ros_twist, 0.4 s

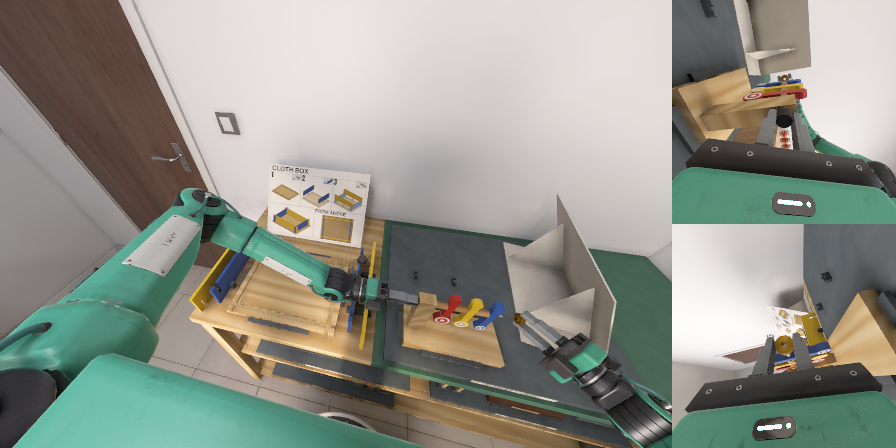R 470 -380 169, 75 65 -5, -8 1 -100, 26. L 463 -111 172, 1 -100 -3, -31 -3 95, 22. Base. Camera 136 15 719, 71 16 -68, 22 -98 0

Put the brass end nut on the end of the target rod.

right_twist: {linear: {x: -0.002, y: 0.021, z: -0.001}, angular: {x: -0.01, y: 0.01, z: 0.00}}
right_gripper: {position: 0.000}
left_twist: {linear: {x: -0.001, y: 0.001, z: 0.001}, angular: {x: 0.00, y: 0.00, z: 0.00}}
left_gripper: {position: 0.000}
cmd_vel: {linear: {x: 0.000, y: 0.000}, angular: {z: 0.000}}
